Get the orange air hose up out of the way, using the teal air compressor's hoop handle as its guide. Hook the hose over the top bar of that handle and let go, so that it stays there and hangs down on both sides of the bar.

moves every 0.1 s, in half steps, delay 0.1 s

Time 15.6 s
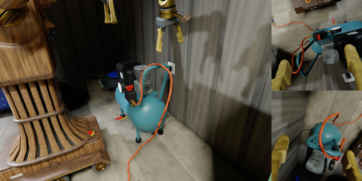C525 R536533428512596526411522461100e467446377 L470505461500600500460500591100e415449514

hold
hold
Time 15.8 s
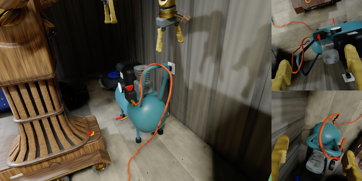C525 R536533428512596526411522461100e467446377 L470505461500600500460500591100e415449514

hold
hold
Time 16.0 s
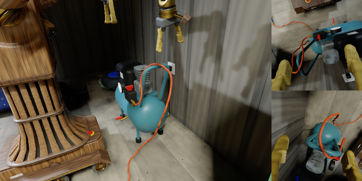C525 R536533428512596526411522461100e467446377 L470505461500600500460500591100e415449514

hold
hold
